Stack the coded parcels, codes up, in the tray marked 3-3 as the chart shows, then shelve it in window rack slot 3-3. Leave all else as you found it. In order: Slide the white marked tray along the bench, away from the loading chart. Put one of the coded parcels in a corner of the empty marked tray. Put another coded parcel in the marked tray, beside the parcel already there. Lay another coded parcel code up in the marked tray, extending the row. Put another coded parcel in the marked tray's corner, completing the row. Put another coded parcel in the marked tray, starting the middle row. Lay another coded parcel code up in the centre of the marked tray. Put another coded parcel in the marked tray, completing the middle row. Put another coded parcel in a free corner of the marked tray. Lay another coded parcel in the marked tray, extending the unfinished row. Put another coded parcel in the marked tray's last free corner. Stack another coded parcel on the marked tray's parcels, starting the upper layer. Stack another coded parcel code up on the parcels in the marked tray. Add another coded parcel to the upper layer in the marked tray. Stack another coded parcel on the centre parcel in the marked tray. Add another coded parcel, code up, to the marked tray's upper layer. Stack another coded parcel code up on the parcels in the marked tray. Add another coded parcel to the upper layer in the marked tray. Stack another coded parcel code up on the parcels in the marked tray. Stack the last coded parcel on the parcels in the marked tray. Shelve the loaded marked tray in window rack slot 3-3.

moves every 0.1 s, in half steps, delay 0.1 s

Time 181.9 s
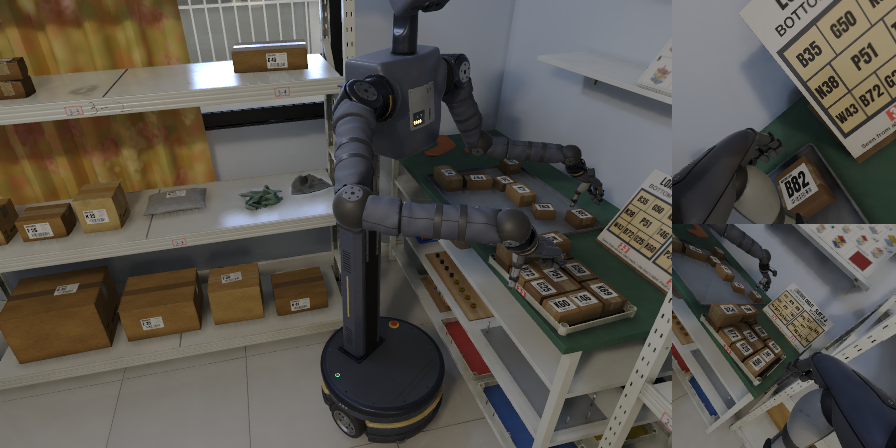C531 R605659451511599508583486554096t515488623i521606624m504606625r487607622l472604602e505613453 L728708613499600500402499482085t515503624i521403625m504403625r488403622l473405607e627652633

hold
hold
hold
L500520500499500498500
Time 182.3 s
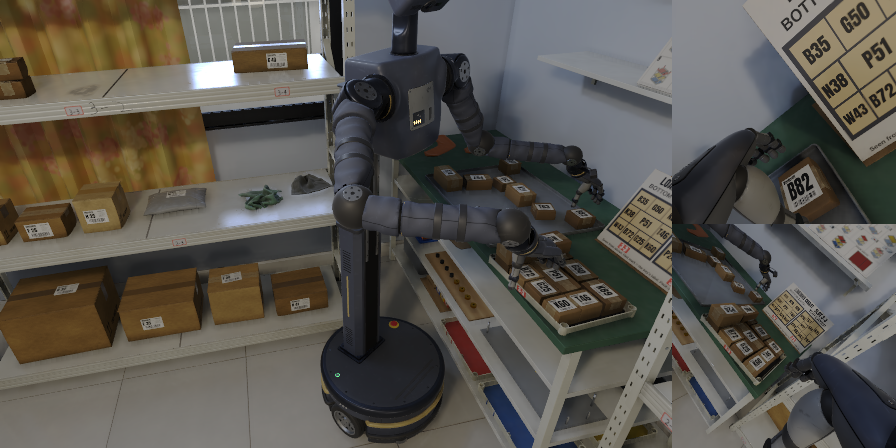C531 R605659451511599508583486554096t515488623i521606624m504606625r487607622l472604602e505613453 L729708614500600500402500480085t515503624i521403625m504403625r488403622l473405607e628652632

L500538500
L500546500
L500546500
L500542500
